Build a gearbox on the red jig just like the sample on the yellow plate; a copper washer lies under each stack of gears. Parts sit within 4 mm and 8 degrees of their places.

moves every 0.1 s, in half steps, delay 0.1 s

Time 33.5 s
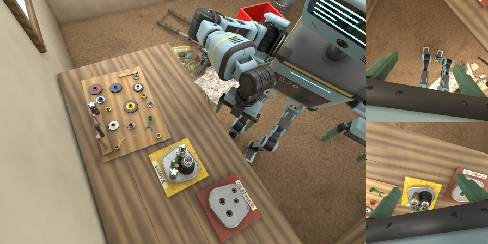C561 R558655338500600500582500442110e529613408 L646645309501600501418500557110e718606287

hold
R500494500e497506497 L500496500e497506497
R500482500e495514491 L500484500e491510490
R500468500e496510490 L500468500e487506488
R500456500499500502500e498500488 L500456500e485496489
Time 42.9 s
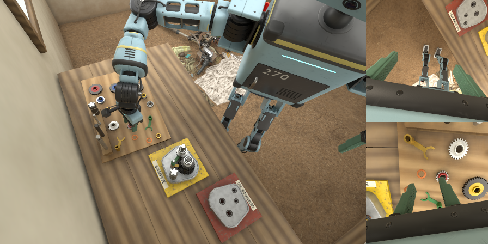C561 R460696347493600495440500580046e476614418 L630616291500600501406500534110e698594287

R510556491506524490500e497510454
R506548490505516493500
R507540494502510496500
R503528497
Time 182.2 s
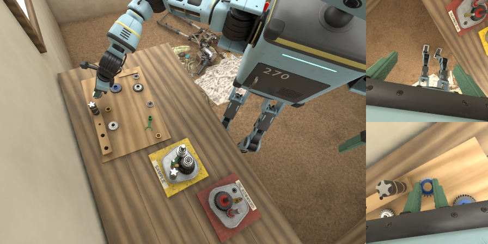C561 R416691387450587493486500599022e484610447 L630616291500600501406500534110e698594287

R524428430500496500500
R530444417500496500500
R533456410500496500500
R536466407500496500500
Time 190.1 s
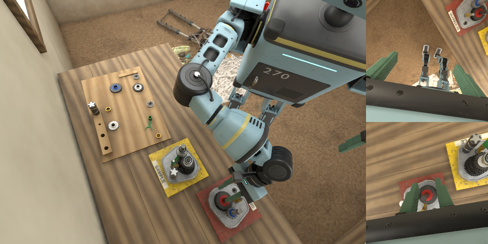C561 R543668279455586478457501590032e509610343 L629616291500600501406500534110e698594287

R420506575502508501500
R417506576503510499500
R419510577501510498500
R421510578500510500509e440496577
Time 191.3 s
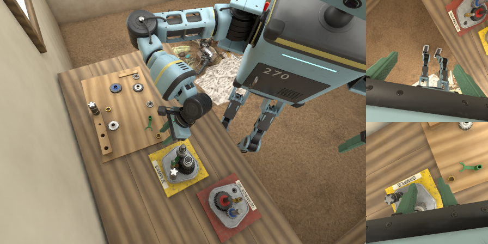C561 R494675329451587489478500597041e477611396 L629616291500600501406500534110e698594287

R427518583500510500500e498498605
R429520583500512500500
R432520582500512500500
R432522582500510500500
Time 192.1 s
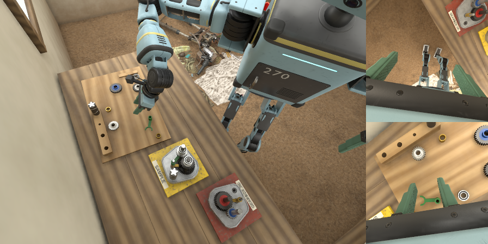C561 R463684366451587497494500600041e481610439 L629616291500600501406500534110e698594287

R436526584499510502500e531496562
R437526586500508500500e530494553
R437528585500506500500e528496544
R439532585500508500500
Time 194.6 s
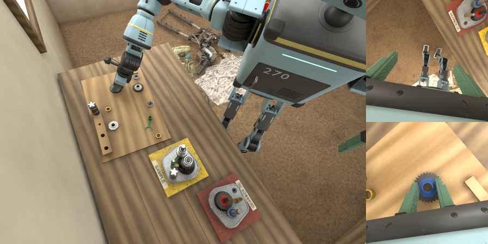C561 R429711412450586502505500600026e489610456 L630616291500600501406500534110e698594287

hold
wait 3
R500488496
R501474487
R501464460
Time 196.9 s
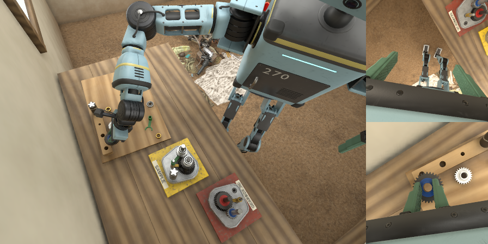C561 R443690330451587492484500599022e476612404 L629615291500600500406500534110e698594287

R559484414500490500500
R564482418500490500500
R570480423498490499500
R577480428498490499500
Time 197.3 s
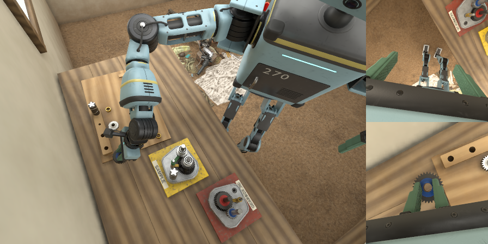C561 R458686308452587488476500597022e479611384 L629615291501600501406500534110e698594287

R581482434500492500500e524492436
R585482440500492500500e527490440
R589482446500490500500e528492442
R595484452500490500500
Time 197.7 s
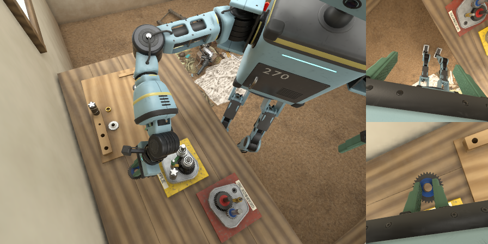C561 R474683295452587485470500596022e483610374 L629616291501600501406500534110e698594287

R597484458500490500500
R596482461500492500500
R601484465500492500500
R601486470500492500500e540492449
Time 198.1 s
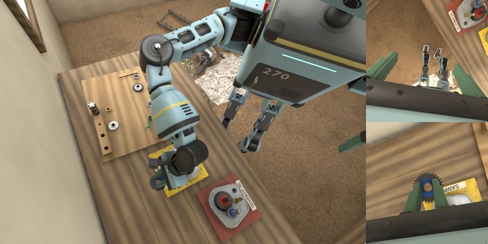C561 R498679284454587482463500593022e492610359 L629616291501600501406500534110e698594287

R599486474500492500500e543490448
R600486476500492500500e546494450
R603488480500494500500e551498449
R603484480498494499500
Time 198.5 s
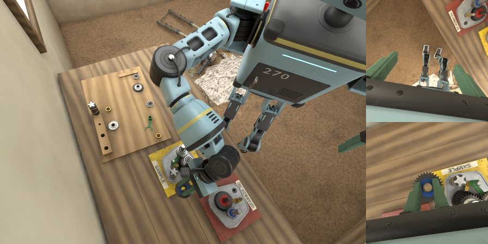C561 R517677279455587479458500591022e500608351 L629616291501600501406500534110e698594287

R604492482500494500500
R602492483500496500500
R599496486
R586502490500498500500
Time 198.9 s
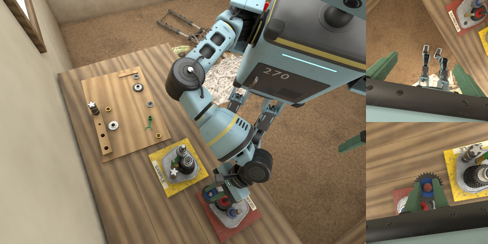C561 R543674274456587477454500589022e516609338 L629616291501600501406500534110e698594287

R569508494
R545512497
R523514496
R507508499
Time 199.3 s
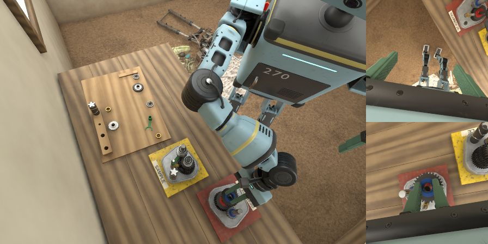C561 R556676273456587477454500589022e523611334 L630616291500600501406500534110e698594287

R502502501
hold
hold
R500504500
R498508499e503498499
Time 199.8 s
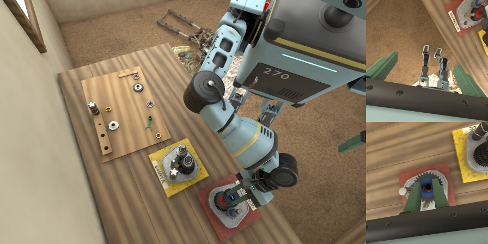C561 R557677273456587477454500589022e524612334 L629616291500600501406500534110e698594287

R498514499e503500499
R501514498
R502514501
R500506500
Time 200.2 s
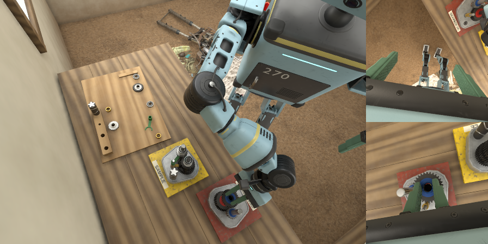C561 R556680273456587477454500589022e525613334 L629616291500600501406500534110e698594287

R500502500
hold
hold
hold
R499508502
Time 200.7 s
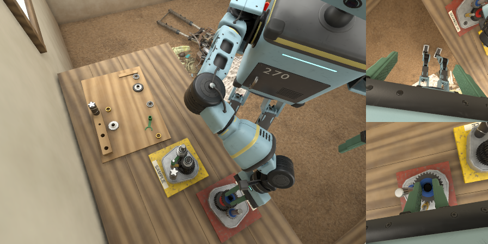C561 R556681273456587477454500589022e525613334 L629616291500600501406500534110e698594287

R499518502
R500534500
R500546500
R500546500
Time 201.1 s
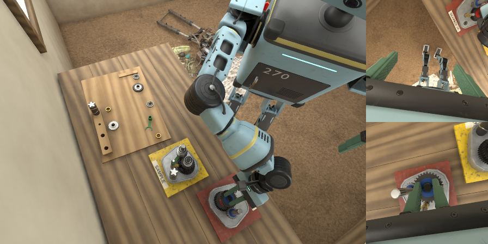C561 R556687273456587477454500589022e526617334 L629616291500600501406500534110e698594287

R500536500
R502526501
R502516501
hold
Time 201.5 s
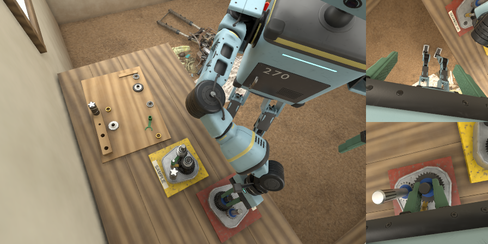C561 R556694273455587477454500589022e527621334 L629616291500600501406500534110e698594287

R500500500
hold
hold
R500500500500500500510
R500496500500500500509
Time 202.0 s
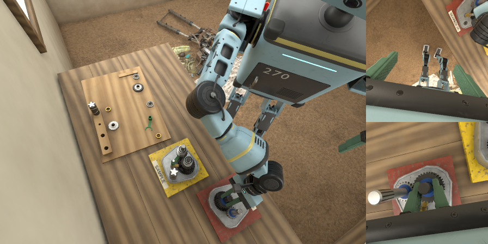C561 R556695273456586477454500589023e527621334 L629616291500600501406500534110e698594287

R500484500
R500466500
R500442500
R495424502
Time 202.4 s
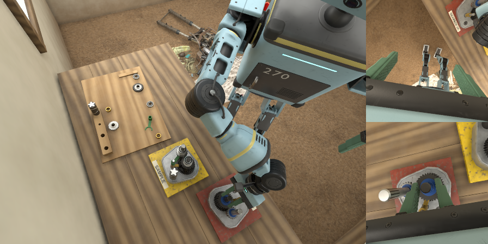C561 R557687273456587477454500589031e526617334 L629616291500600501406500534110e698594287

R478424517500498500500
R458434535500494500500e439450527
R438448550500488500500
R428462561502482501500
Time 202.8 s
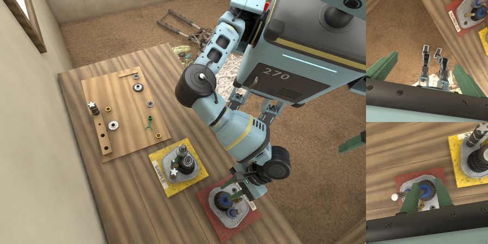C561 R548673280457586474449501586031e513607340 L630616291500600501406500534110e698594287

R422474565502478501500
R422482570503474499500
R423488572501474498500e412482600
R423492572500472500507e421486608
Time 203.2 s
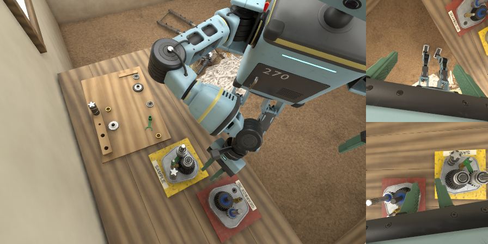C561 R533668293462587468436500577031e497604353 L630616291500600501406500534110e698594287

R427500574500472500500e429496616
R428506576500470500500e438504626
R432512576502470501500
R434514577500470500500
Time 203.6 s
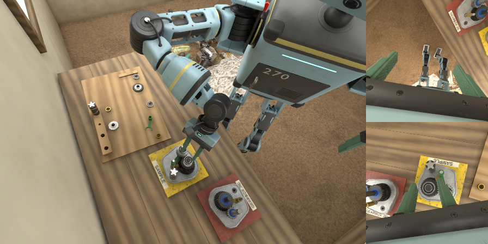C561 R517668309470587460420500560038e481602379 L629616291500600501406500534110e698594287

R435522579500470500500
R439528581500470500500
R441532580500470500500
R443538581500470500500
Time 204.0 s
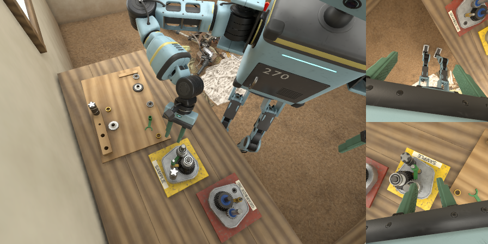C561 R503674327480587454408500540038e475607412 L629616291500600501406500534110e698594287

R448542580500472500500
R450546579500472500500
R450550579500474500500
R451552577499476502500e538508582
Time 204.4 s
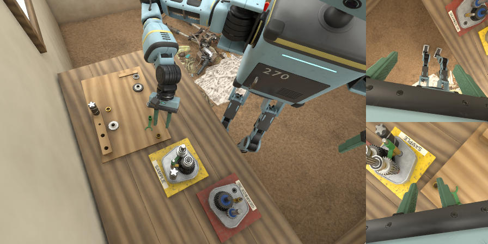C561 R492684345491587451402500519038e481611441 L630616291500600501406500534110e698594287

R454556576499480502500
R460560572500484500500
R466560562502490501500
R473552545
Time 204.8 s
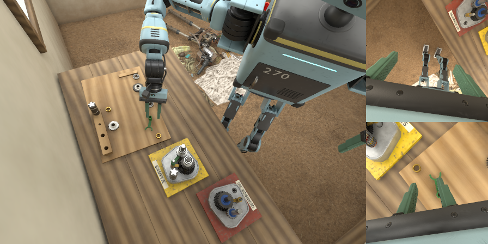C561 R482696361497587450400500506038e489611455 L630616291500600501406500534110e698594287

R485538526
R495526513
hold
R500504500
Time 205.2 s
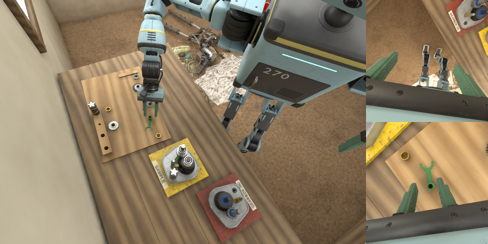C561 R480704367497587450400500505038e489611455 L629616291500600501406500534110e698594287

hold
hold
R496506500
R494516500
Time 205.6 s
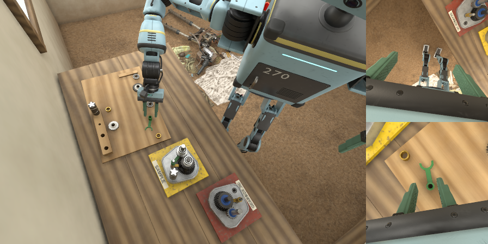C561 R480704367497587450400500505038e489611455 L630616291500600501406500534110e698594287

R496526500
R498532499e485496474
R500526500e484494470
R502516501
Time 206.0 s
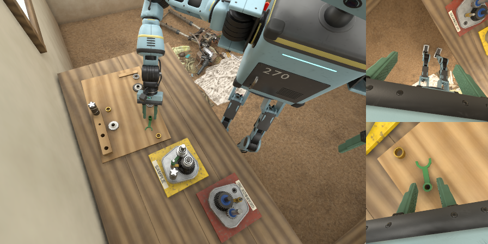C561 R479710367497587450400500505038e486611451 L629616291500600501406500534110e698594287

R500508500
hold
hold
R500498500500500500462
hold
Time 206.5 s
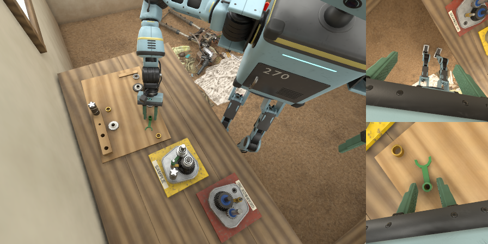C561 R479712367497587450400500505038e485610449 L629616291500600501406500534110e698594287

R500500500
hold
hold
hold
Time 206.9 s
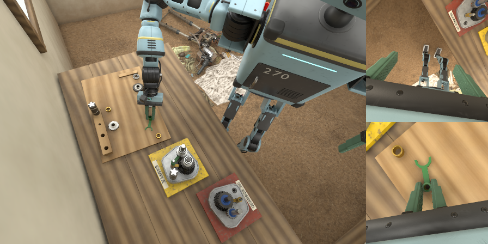C561 R479711366497587450400500505017e485610449 L630616291500600501406500534110e698594287

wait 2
R500488496
R499472487
R497462460
R498458430500502500500
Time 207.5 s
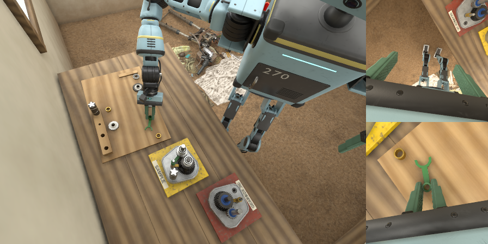C561 R478708365497587450400500505017e485610450 L629616291500600501406500534110e698594287

R498458409500506500500
R498462400500508500500
R500468399500508500500
R503470398498510499500
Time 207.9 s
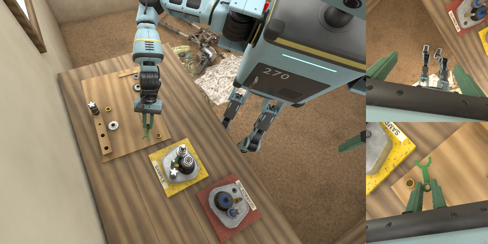C561 R478699344495587451400500509017e479612435 L629616291501600501406500534110e698594287

R505472398498510499500
R509474398500510500500
R514474398500512500500e489494400
R517472399499512502500e495492401
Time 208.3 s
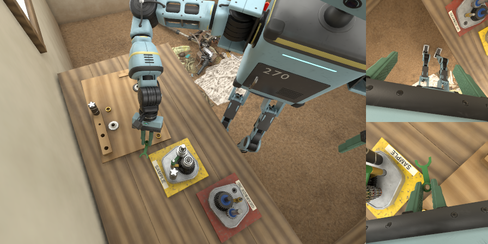C561 R479694324493587451401501516017e476613420 L629616291501600501406500534110e698594287

R523470401499512502500e502494406
R533472403500512500500
R540470406500512500500
R548468414500512500500
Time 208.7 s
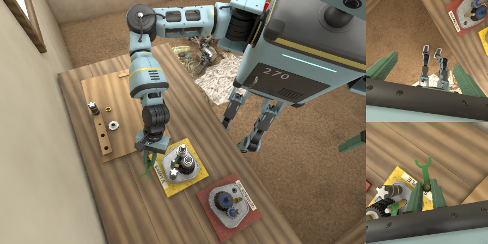C561 R486687299487587452404500526017e477611393 L629616291501600501406500534110e698594287

R559466420499514502500
R568466428499514502500e528488414
R578468441500512500500e533484420 Le504494502
R587468451500512500500e537488426
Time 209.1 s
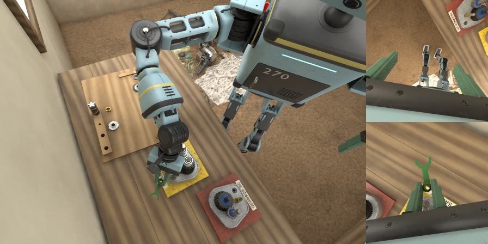C561 R497680284482586453406500535017e481610378 L629616291501600501406500534110e698594287

R591468462500512500500e539488432
R596472470500512500500e543488431
R599474480500512500500e543488438
R602472488500512500500
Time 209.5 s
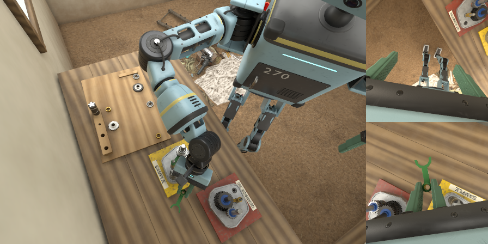C561 R517674275478587455410500544017e490607363 L630616291501600501406500534110e699593287

R602474494500512500500
R605476497500510500500
R602484503500510500500e559490444
R604488506500510500500e562490448
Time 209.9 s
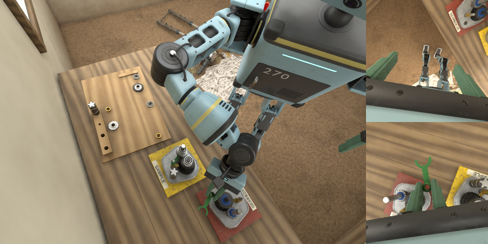C561 R540668273474587457414500552017e501605350 L630616291501600501406500534110e699593287

R604494510500508500500e569498448
R603506512502508501500e572506451
R597524511501506498500e571518458
R588540512501504498500e566526464
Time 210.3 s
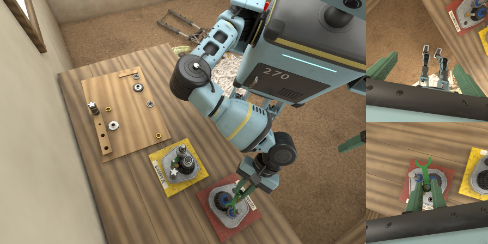C561 R566668275471587460419500558017e520606336 L630616291501600501406500534110e699593287

R561550510500502500500
R536554506
R516542502
R507534503
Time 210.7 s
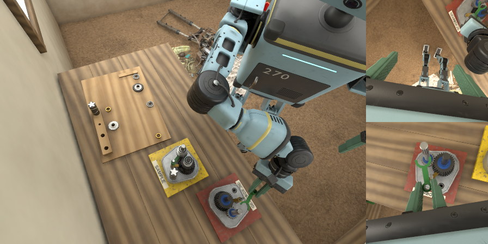C561 R577677277470587460420500560017e527611333 L630616291500600501406500534110e699593287

R502518501
hold
hold
R489500500
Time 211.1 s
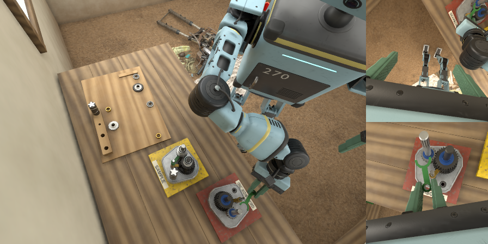C561 R578682277470587460419500559017e528614332 L630616291500600501406500534110e699593287

R479500498
R472500489
R471502482
R477504482
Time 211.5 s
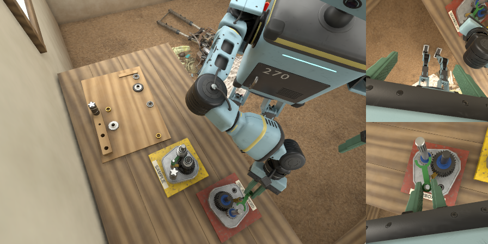C561 R573682275471587460419500559017e525614334 L629616291500600501406500534110e699593287

R486504488
R494508493
R499512497
R502514501
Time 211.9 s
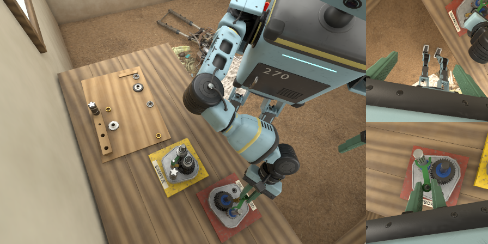C561 R571683273470587460420500559017e524614334 L630616291500600501406500534110e699593287

R502510501
R500506500
hold
hold
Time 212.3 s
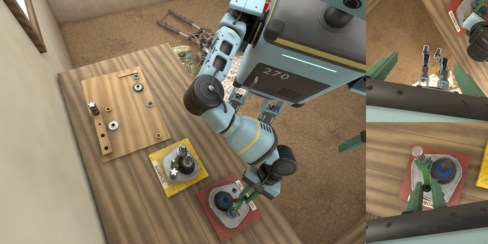C561 R571685273470587460419500559017e525616334 L630616291500600501406500534110e699593287

hold
R502508501500498500500
R504518502500496500500
R502526501
R500530500
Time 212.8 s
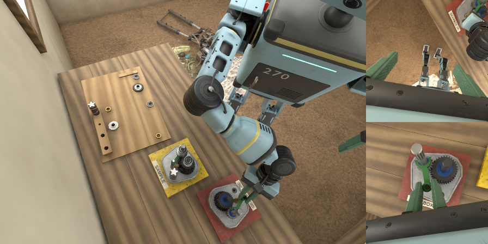C561 R571687273471587460419500558017e525617334 L630616291500600501406500534110e699593287

R500526500
R500516500
hold
hold
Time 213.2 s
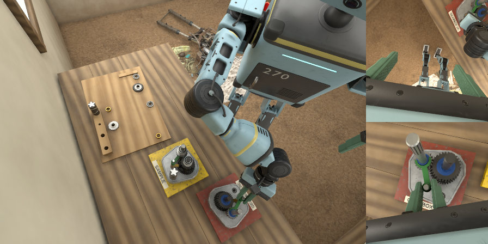C561 R571693273471587459418500558017e526620334 L630616291500600501406500534110e699593287

R500502500
hold
hold
R500498500
R500492500
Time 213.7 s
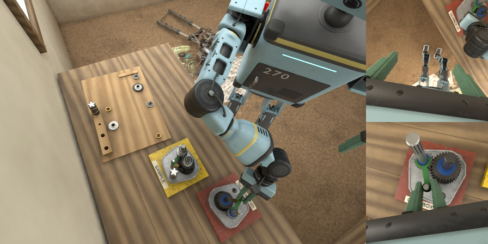C561 R571693273471587459418500558017e526620334 L630616291500600501406500534110e699593287

R500486500e498486499
R500486500e498484499
R500492500
hold
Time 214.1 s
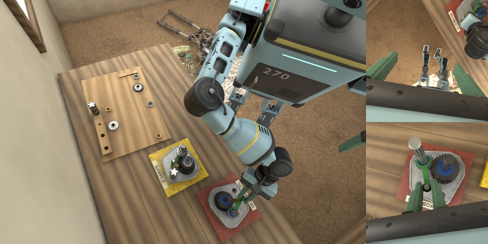C561 R571690273471587459418500558017e526618334 L630615291500600501406500534110e699593287

hold
R500504500
R502510501500502500500
R502514501
R500512500
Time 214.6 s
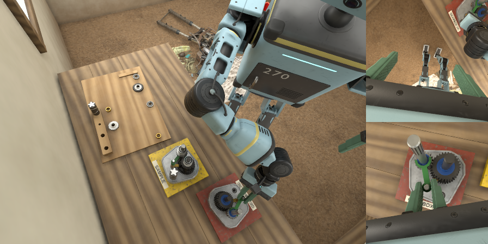C561 R571692273471587460419500559017e526618334 L629616291500600501406500534110e699593287

hold
hold
R499498502
R500492500
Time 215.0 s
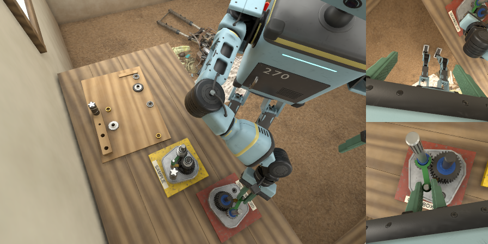C561 R571693273471587460419500559017e526619334 L630616291500600501406500534110e699593287

R500488500
R500486500
hold
hold
